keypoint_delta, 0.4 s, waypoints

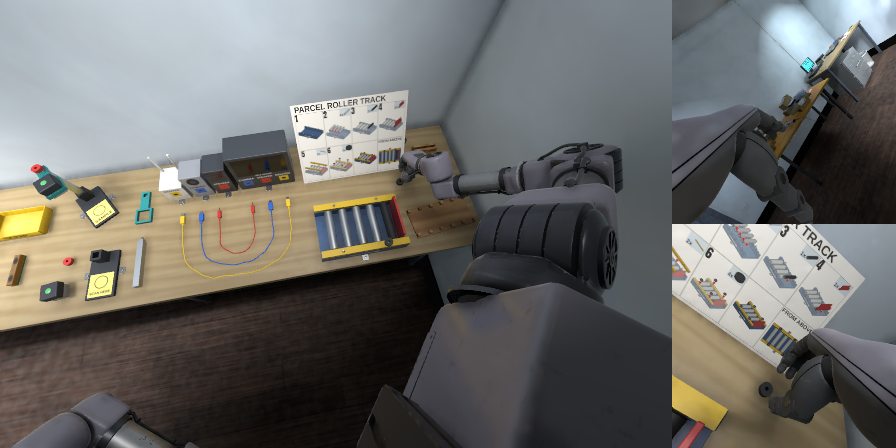R 256 811 527, 1 100 0, -18 0 98, 33, tips 15 23 124, 23 71 125, 5 71 125, -11 40 66, -27 38 60. L -487 627 -347, 4 89 -45, 36 41 84, 96, tips 15 12 123, 26 -105 124, 5 -106 125, -16 -106 122, -40 -102 103. Base. Head -60 68. Camera 924, 0 93 38, 100 0 0

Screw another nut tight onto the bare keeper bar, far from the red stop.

R509559529500500495499500504t500500500i500500500m500501500r500500499l500500500 L500500499t500500500 B500500500
